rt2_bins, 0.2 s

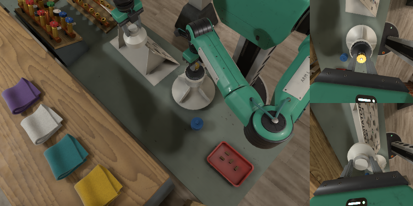R 446 -312 362, -1 1 -100, -100 8 1, 51. L 349 -49 261, 0 0 -100, -100 6 0, 29. Camera 757 266 1076, -19 -35 -92, -72 68 -11

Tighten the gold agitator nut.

0 128 128 128 128 128 128 159 128 128 128 128 128 127 254
